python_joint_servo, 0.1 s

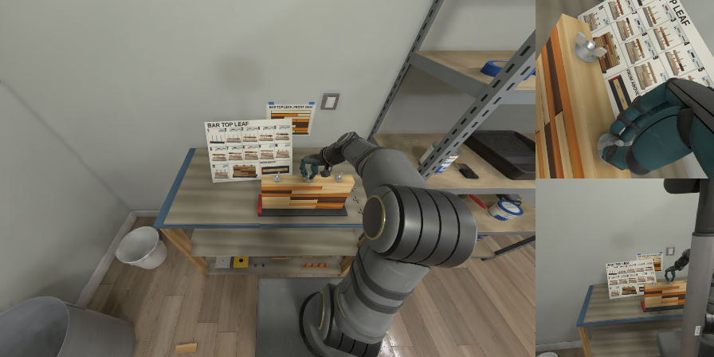R joints 15 8 4 107 39 47 -74, 491 8 225, -1 0 -100, 76 65 0, 13, tips 12 25 104, 18 50 105, 3 51 105. Torso joints 590. Base. Head 0 47. Camera 19 158 712, 68 0 -73, 0 -100 0
arm.servo_j([0.264, 0.146, 0.077, 1.867, 0.677, 0.820, -1.287])
arm.gripper.move(0.013)
arm.move_thumb(0.012, 0.025, 0.104)
arm.move_index(0.018, 0.050, 0.105)
arm.move_middle(0.003, 0.051, 0.105)
torso.move(0.590)
base.move(0.000, 0.000, 0.000)
head.move(0.000, 0.819)

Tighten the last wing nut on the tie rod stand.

arm.servo_j([0.185, 0.048, 0.072, 1.984, 0.514, 0.576, -0.826])
arm.gripper.move(0.000)
arm.move_thumb(0.013, 0.036, 0.101)
arm.move_index(0.017, 0.044, 0.102)
arm.move_middle(0.003, 0.048, 0.104)
